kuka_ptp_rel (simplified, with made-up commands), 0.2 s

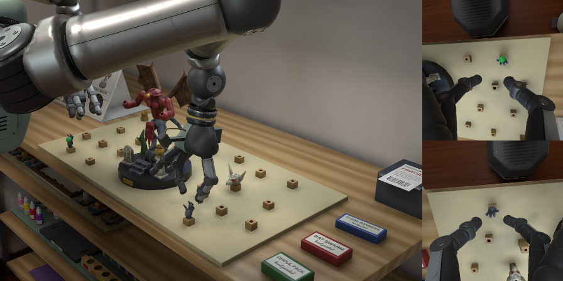R joints 116 44 -127 123 -68 16 73, 400 -235 87, -18 0 -98, 0 100 0, 34, tips 0 -26 144, 23 102 129, 0 25 147, -23 102 129. L joints 114 59 -116 123 -74 19 54, 410 254 124, -14 -17 -98, 13 97 -19, 34, tips 0 27 145, 23 -103 129, 0 -25 146, -23 -102 129. Torso joints 712. Base. Camera -264 -1044 638, 61 69 -39, 75 -66 0

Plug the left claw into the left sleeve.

R: PTP_REL {A1 -0.05, A2 -0.04, A3 0.00, A4 -0.03, A5 0.02, A6 -0.03, A7 0.01}
R: GRIP(33.9)
L: PTP_REL {A1 0.71, A2 -4.22, A3 -4.69, A4 -0.09, A5 0.61, A6 -2.21, A7 6.33}
